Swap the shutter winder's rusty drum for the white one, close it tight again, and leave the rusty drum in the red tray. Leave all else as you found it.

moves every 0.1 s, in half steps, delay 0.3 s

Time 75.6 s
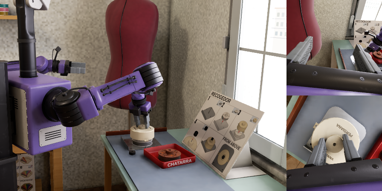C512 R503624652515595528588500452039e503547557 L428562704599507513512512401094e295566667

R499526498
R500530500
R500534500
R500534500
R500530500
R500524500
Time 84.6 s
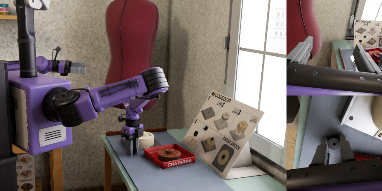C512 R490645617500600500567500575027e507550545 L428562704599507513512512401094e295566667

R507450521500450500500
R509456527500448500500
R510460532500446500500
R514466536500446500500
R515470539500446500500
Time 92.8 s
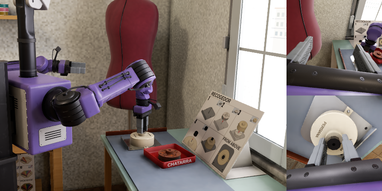C512 R502631651500600500458500409037e495548572 L428562704599507513512512401094e295566667

R500500500500352500500
R500500500500352500500e500500500
R500500500500352500500
R500498500500352500500
R500500500500352500500
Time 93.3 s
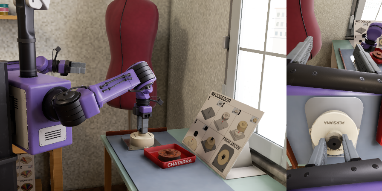C512 R502630651500600500560500420037e496549572 L428562704599507513512512401094e295566667

R500500500500352500500
R500500500500352500500
R500498500500352500500
R500498500500352500500
R500498500500352500500
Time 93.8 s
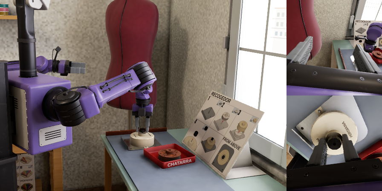C512 R502630651500600500600500496037e496549571 L428562704599507513512512401094e295566667

R502500499500352500500
R502500499500352500500
R500500500498352501500
R500500500498352501500
R500500500498352501500
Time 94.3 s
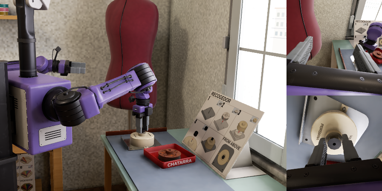C512 R502630651501600500559500581037e497550571 L428562704599507513512512401094e295566667

R500500500500352500500
R500500500500352500500
R500500500500358500500
R500500500500396500500
R500498500500438500500
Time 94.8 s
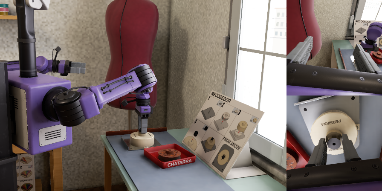C512 R502630651500600500466500594037e497551571 L428562704599507513512512401094e295566667

hold
R500498500500492500463
hold
R500500500
hold
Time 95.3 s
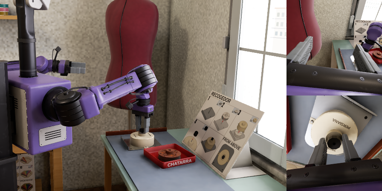C512 R502630651500600500421500561027e498551570 L428562704599507513512512401094e295566667

R500500500500508500500e495492504
R500500500500546500500e495492504
R500500500500592500500
R500500500500630500500
R500500500500648500500
R500500500500656500500
R500500500500658500500
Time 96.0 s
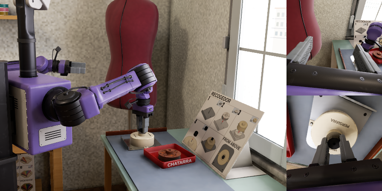C512 R502630651500600500433500574027e497550571 L428562704599507513512512401094e295566667

R500500500500658500500
R500500500502658499500
R500500500502658499500
R500500500502658499500
R500500500500658500500e495492504
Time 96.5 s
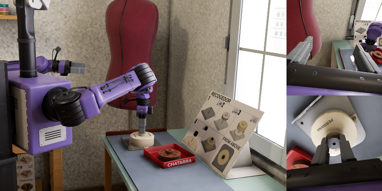C512 R502630651500600500527500596027e497550571 L428562704599507513512512401094e295566667

R500500500500658500500
R500500500500658500500
R500500500502658499500
R500500500502658499500
R501500502500658500500
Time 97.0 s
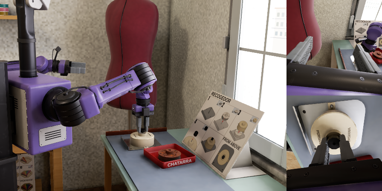C512 R502630651500600500597500525027e496550571 L428562703599507513512512401094e295566667

R501500502499658498500
R501500502499658498500
R500500500499660498500
R500500500500660500500e493490504
R500500500500658500500
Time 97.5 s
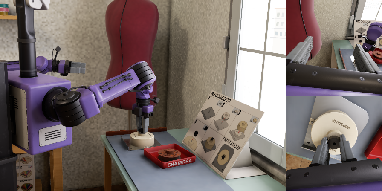C512 R502630651500600500571500429027e496549572 L428562703599507513512512401094e295566667

R500500500500658500500
R500500500500658500500
R500500500500658500500
R500500500500658500500
R500500500500650500500
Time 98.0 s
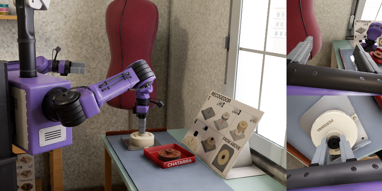C512 R502630651500600500474500404027e495547572 L428562704599507513512512401094e295566667

R500500500500612500500
R500500500500566500500
hold
hold
hold
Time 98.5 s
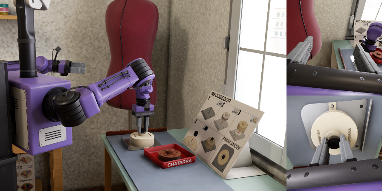C512 R502630651500600500405500470027e494546573 L428562704599507513512512401094e295566667

hold
R500500500500500500510
hold
hold
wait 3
R500500500500494500500
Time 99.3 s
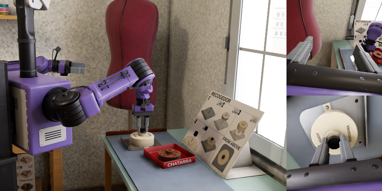C512 R502630651500600500402500482027e494546573 L428562704599507513512512401094e295566667

R499500498500458500500
R499500498500414500500
R499500498500378500500
R502500499500360500500
R502500499500354500500
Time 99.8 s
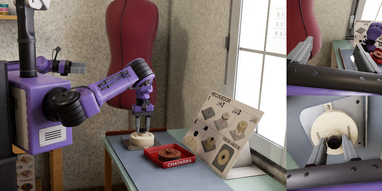C512 R502630651500600500404500473037e494546573 L428562704599507513512512401094e295566667

R500500500500352500500
R500500500499352498500e500500500
R500500500499352498500
R500500500500352500500
R500500500500352500500
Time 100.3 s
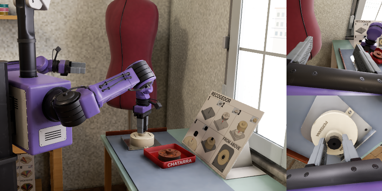C512 R502630651500600500472500404037e496548572 L428562704599507513512512401094e295566667

R500500500500352500500
R500500500500352500500
R500500500500352500500
R500500500500352500500
R500500500500352500500
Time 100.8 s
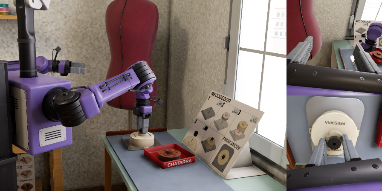C512 R502630651500600500557500418037e496549572 L428562704599507513512512401094e295566667

R500498500500352500500
R500498500500352500500
R500498500500352500500
R502500499500352500500
R502500499500352500500
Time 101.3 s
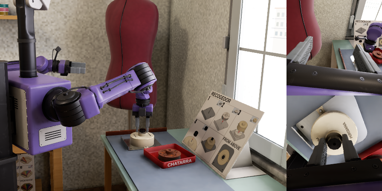C512 R502630651500600500600500501037e497550571 L428562704599507513512512401094e295566667

R500500500500352500500e499498503
R500500500500352500500
R498500501499352498500
R500500500499352498500
R500500500497352499500
